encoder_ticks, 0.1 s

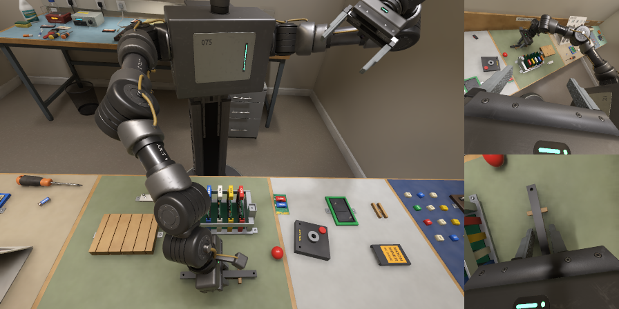R joints 92 10 -130 46 -37 37 -109, 714 -150 22, 10 36 -93, 97 -26 0, 31. L joints 108 57 -54 117 -70 33 -50, 452 198 471, 26 -77 -58, -79 -51 33, 110. Torso joints 739. Base. Camera 873 -222 639, -66 26 -71, 29 95 7
3092,2159,567,2576,1632,2470,810,31,3280,2697,1438,3377,1248,2424,1477,110,739,0,0,2048

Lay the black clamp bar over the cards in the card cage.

3092,2160,567,2576,1632,2471,809,0,3280,2697,1438,3378,1248,2424,1477,110,739,0,0,2048
